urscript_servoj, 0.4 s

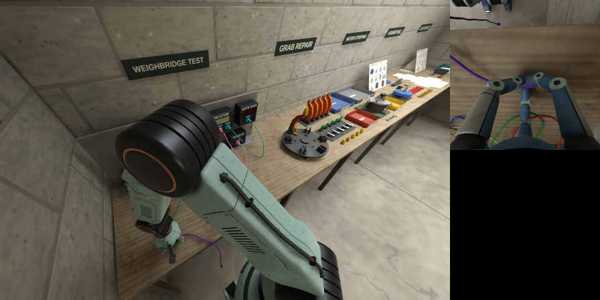R joints -38 34 123 -10 19 -10, 309 250 865, 0 0 -100, 54 84 0, 7, tips 0 -5 145, 7 4 142, -19 12 146. Torso joints 310. Base. Camera 40 167 1567, 62 -38 -69, -52 -85 0
servoj([-0.6582, 0.5878, 2.1532, -0.1794, 0.3319, -0.1757])
rq_move(242)
set_thumb([0.000, -0.005, 0.145])
set_index([0.007, 0.004, 0.142])
set_middle([-0.019, 0.012, 0.146])
set_torso([0.310])
set_base([0.000, 0.000, 0.0000])

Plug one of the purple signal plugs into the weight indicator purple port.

servoj([-0.6570, 0.5868, 2.1527, -0.1777, 0.3330, -0.1792])
rq_move(255)
set_thumb([0.000, 0.005, 0.140])
set_index([0.000, 0.000, 0.138])
set_middle([-0.005, 0.001, 0.138])
set_base([0.000, 0.000, -0.0001])
